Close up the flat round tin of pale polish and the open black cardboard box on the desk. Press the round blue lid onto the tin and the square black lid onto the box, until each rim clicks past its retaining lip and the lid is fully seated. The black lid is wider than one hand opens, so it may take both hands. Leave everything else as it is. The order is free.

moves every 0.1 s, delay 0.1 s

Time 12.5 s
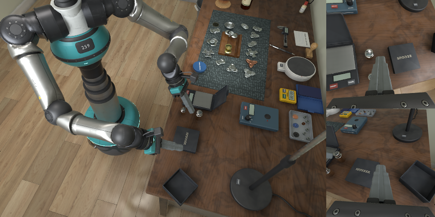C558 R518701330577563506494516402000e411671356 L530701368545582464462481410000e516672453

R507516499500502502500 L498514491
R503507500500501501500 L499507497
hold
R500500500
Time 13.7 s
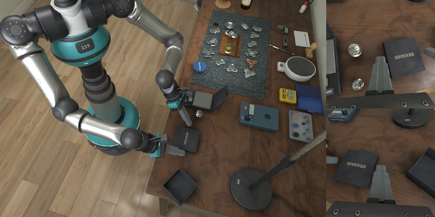C558 R519715332576565503491516402000e412674360 L529715363545581463461480410000e512677451

R502506506 L499505495
R502501506 L499501494
R502499506 L498500494
R502500506 L498499494
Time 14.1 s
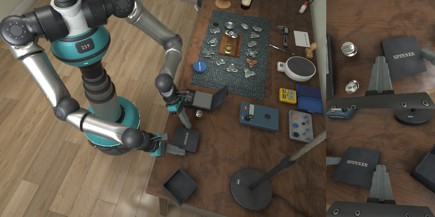C558 R519717334576565502490515402000e412675360 L528716362546581464462481410000e511678449

R502500507
hold
L498499496498501501500
hold
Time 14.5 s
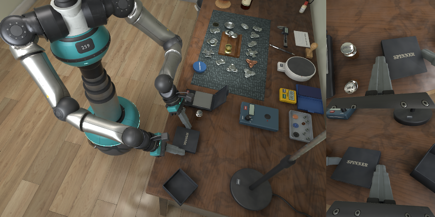C558 R519717334576565501489515402000e412675361 L528716362546581464462481409000e511678449

hold
hold
R502493508501500500500 L498492494499502501500
R501485508502501500500 L498484493499504501500
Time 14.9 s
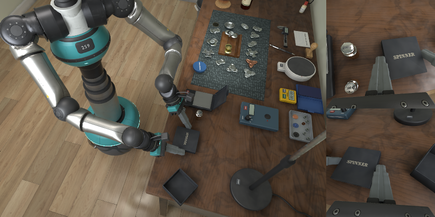C558 R519715334576565500487515402000e412675360 L529714361545582464462482409000e511678449

R500477507502502499500 L498475491498506500500
R499473504501504499500 L499471488497508500500
R497476495501507500500 L498473478498510501500
R494481486502510500500 L498479468498513501500
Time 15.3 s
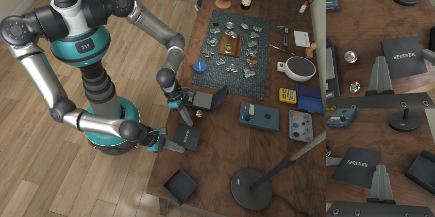C558 R516705330575565492477515404000e409675358 L529704357541582460452482414000e515674446

R492490477502511499500 L496488459498515501500
R492496473502512499500 L495495454497516501500
R491499470501513499500 L494498451498517501500
R492500470501513499500 L493499451498517501500
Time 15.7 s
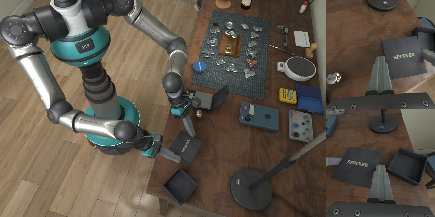C558 R512704317573565479460515410000e407674357 L529703342533582453438482424000e515672435

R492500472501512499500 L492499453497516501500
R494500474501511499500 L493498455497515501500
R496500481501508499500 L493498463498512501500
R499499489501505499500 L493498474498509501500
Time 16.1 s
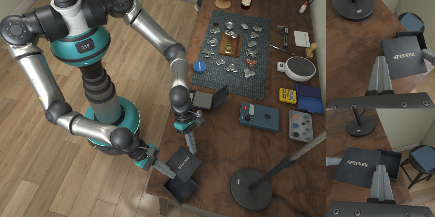C558 R507704304568565466445515418000e407673356 L529703325524582448425482437000e512669423

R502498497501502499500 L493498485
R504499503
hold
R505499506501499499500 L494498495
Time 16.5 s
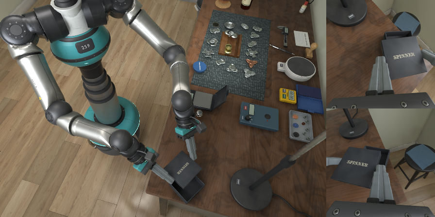C558 R506704302567565464442515420000e407673355 L528703323522582447423481439000e512668421

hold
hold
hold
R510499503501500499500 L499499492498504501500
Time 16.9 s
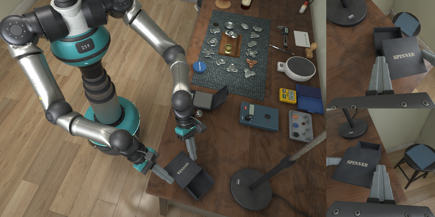C558 R506704302566565463441515420000e407673355 L529703323522582447423481440000e512668421

R514500501501502499500 L505499488498506501500
R517499500501503499500 L508499486498506501500
R515499501501503499500 L506499487498506501500
R511499503 L501499490
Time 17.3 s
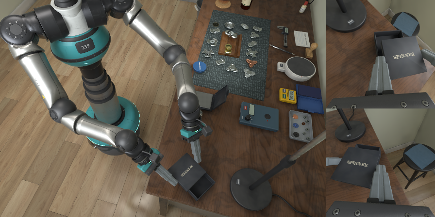C558 R510705300564565460437515424000e413670356 L533704319519582446419481444000e512666418

hold
R506498505
hold
hold
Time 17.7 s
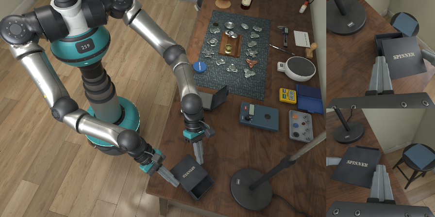C558 R511705300564565459436515424000e414670357 L534704319518582445419481445000e512665418

R509500504500498497500 L496499493498502499500
R512502501500498495500 L499500489498502497500
R516504498500499493500 L502501486498502496500
R519504496500499491500 L504501484497502494500
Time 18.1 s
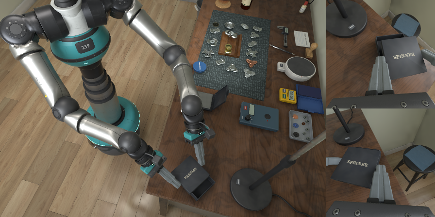C558 R513706298567562458437517424000e415669357 L537704317522580445418485445000e512665416

R518504497500498492500 L503500485497502495500
R515502499500498494500 L500500487498502496500
R514501502 L499502490
R514502505 L500504492
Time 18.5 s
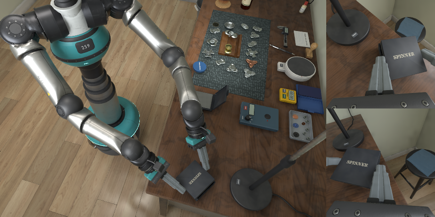C558 R517709294571557458438521424000e420666358 L540705314528578444417491445000e510664413

R514501506 L500502493
R514499507 L499500494498502502500
R512498507500498501500 L497502494498502504500
R509498507500498503500 L495504494499502507500
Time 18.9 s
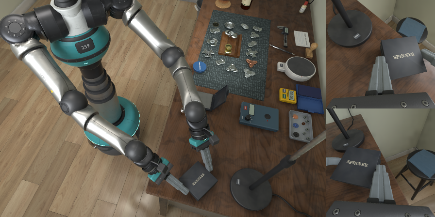C558 R520710294570557458438520424000e424662359 L543706313527578444417489445000e510663412

R507500507499498503500 L493507494499502508500
R507502507498499503500 L492509494499502508500
R506506507498499501500e501499502 L491511495499502506500
R505510508499498499500e497504500 L490514495
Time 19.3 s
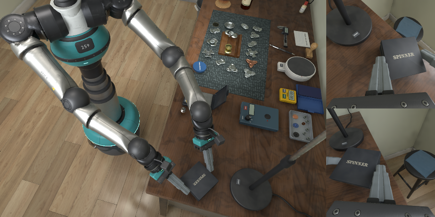C558 R520709294567558455437514424000e426660359 L543707313520579443418482446000e510662411

R505514509e500503502 L490517495
R505516509501498500500e504500504 L490519495
R504515508 L490519495
hold
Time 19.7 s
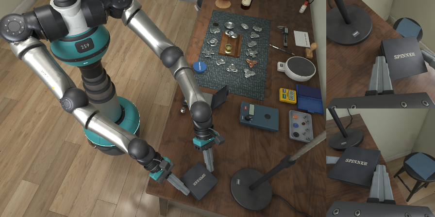C558 R520711294569555453437514424000e425660359 L544709313521579442418482446000e510663411

hold
hold
R504509508
hold
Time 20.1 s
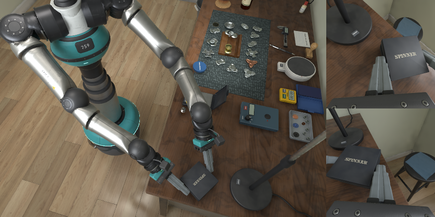C558 R520712294569555454437514424000e426660359 L544709313521579442418482446000e510663411

R504506508 L490510496
R505503507 L491506496
R506500507502498500500 L491502495502502501500
R506497507501499498500 L492497495500502499500
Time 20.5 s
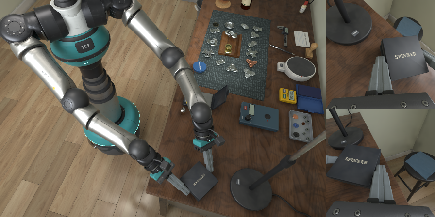C558 R520712294569556454437514424000e425660359 L544709313521580443418483446000e510663411

R507496507500499497500 L493496495499503499500
R508496507500498497500 L494496495
R509496507500498497500 L496497495498502500500
R510497507
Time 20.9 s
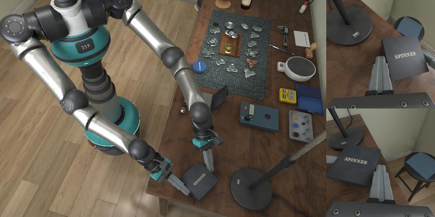C558 R521712294570554453437516424000e425661359 L544708313523579443417485446000e510663412

L495499495
hold
hold
L492500495499502502500
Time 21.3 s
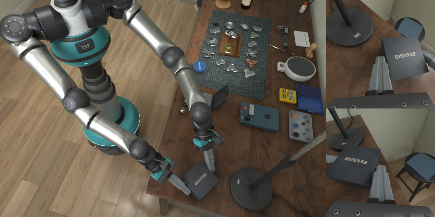C558 R521712294570554453437516424000e426661359 L545708313523579443417485446000e510663412

R508497507500498500500 L492501494499502503500
R508497507500498502500 L492502494499502504500
R508498508500498502500 L492503494498502505500
R508499508500498502500 L492503494498502505500
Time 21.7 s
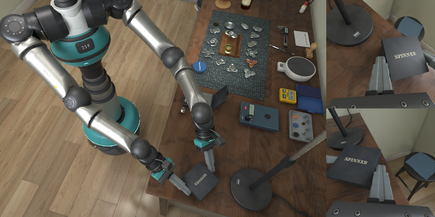C558 R521712294568557453436513424000e428658360 L545710313520579443417482446000e510662411

R508499508500498501500 L492504494498502505500
R507498508500498501500 L491503494
R505499508 L489502495498502503500
R505499509501498500500 L488502496498502503500
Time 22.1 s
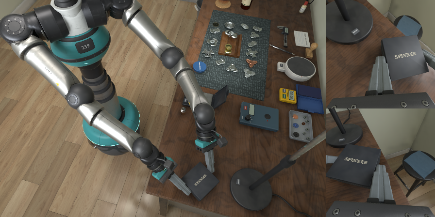C558 R521713294566559452436510424000e430657361 L544712313517580442418479447000e510663411

R504501510500498501500 L488503496498502504500
R503502511 L488503496498502504500
R504503510 L489504495
R507503508 L491505495
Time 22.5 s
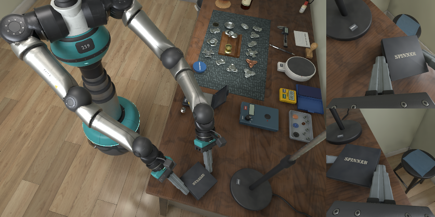C558 R519715295564560452435508424000e427660360 L543714314515580442419477447000e509664412

R508503508
R507502508 L491503495
hold
hold
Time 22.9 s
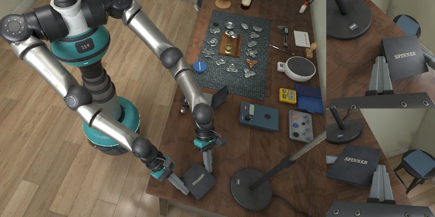C558 R520715295565559452436509424000e428659361 L543714314516579441419477447000e509664412

R503500505 L495502497
R499498503 L499499500
R494492501501498500500e481508486 L502493504
R490485498501499500540 L504486508500501501540
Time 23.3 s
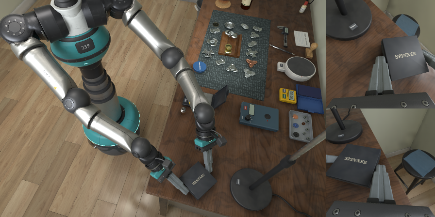C558 R519714295566559453437509423000e424661358 L544713315514579441418475448000e510664413

R485477498501499500540 L504478513500500500540
R481473502500499500540 L502473517500500500540
R477470505500500500540 L498470522500500500540
R474471508500500500540 L495470526500500501540
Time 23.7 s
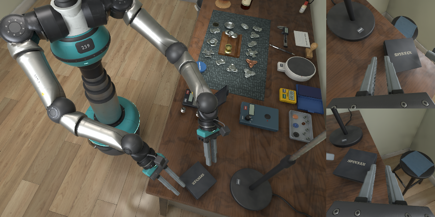C558 R511703296566560454437510423031e410665350 L544702322514579441418475448026e516663421

R475473509500500500540 L495474525500500501540
R478478508500500500540 L496479521500500500540
R485484505 L497485515501500500536
R490490504 L498490510
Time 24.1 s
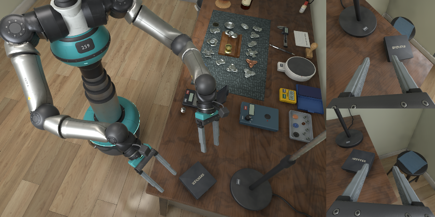C558 R501692299566559454437509423072e399666347 L542692331514580441418475448067e520662430

L499494505
R498499500
hold
hold
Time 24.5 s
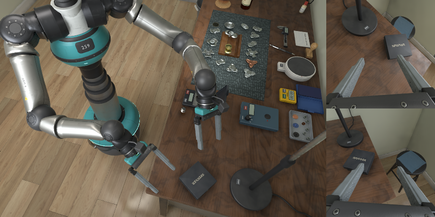C558 R500692300566560454437509423080e397666346 L542691332514580441419475448080e521661431

hold
hold
hold
hold
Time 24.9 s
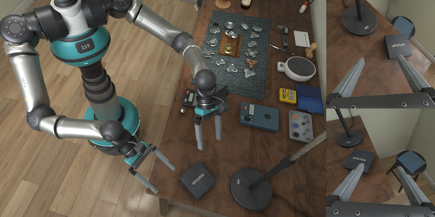C558 R500692300566560454437509423080e397666346 L542691332514580441418475448080e521661431

hold
hold
hold
hold
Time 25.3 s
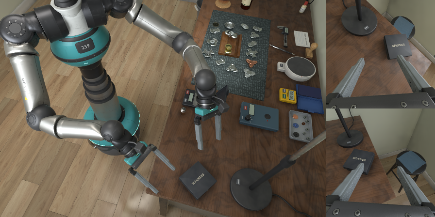C558 R500692300566560454437509423080e397666346 L542691332514580441418475448080e521661431

hold
hold
hold
hold
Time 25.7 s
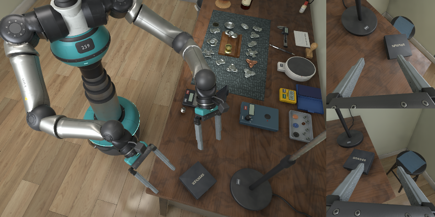C558 R500692300566560454437509423080e397666346 L542691332514580441418475448080e521661431

done
